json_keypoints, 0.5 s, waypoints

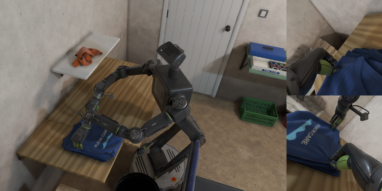R 540 -94 96, 12 11 -99, 68 71 16, 0, tips 15 40 125, 22 50 125, 3 48 126, -13 47 122, -27 49 109. L 662 133 97, 3 3 -100, -83 -56 -4, 0, tips 16 -36 126, 22 -53 126, 3 -51 127, -13 -47 122, -28 -49 110. Base. Camera 628 1110 1327, -27 -71 -65, -95 29 7
{"right": {"points": [525.8, -106.8, 214.0, 533.1, -100.7, 94.0, 546.8, -86.4, 97.2], "thumb": [14.9, 40.4, 124.7], "index": [21.7, 49.7, 125.5], "middle": [3.3, 47.7, 125.8], "ring": [-12.8, 47.3, 121.9], "little": [-27.1, 49.1, 109.4]}, "left": {"points": [658.9, 128.6, 216.5, 653.7, 126.9, 96.2, 670.6, 138.4, 97.1], "thumb": [15.9, -36.3, 125.6], "index": [21.8, -52.8, 126.4], "middle": [2.8, -50.6, 127.3], "ring": [-12.8, -46.8, 122.0], "little": [-27.8, -49.2, 109.6]}, "base": [0.0, 0.0, 0.000]}

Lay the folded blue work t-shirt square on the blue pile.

{"right": {"points": [539.4, -122.7, 212.9, 549.2, -113.5, 93.2, 562.7, -99.3, 97.1], "thumb": [21.8, 85.7, 96.7], "index": [17.7, 24.2, 111.6], "middle": [5.6, 34.4, 117.9], "ring": [-12.8, 47.6, 121.9], "little": [-27.2, 49.3, 109.4]}, "left": {"points": [677.2, 113.8, 215.8, 674.4, 113.3, 95.4, 691.1, 124.2, 96.6], "thumb": [21.5, -86.0, 95.6], "index": [17.7, -24.5, 111.2], "middle": [5.4, -34.3, 117.9], "ring": [-12.8, -47.3, 121.8], "little": [-27.7, -49.1, 109.6]}}
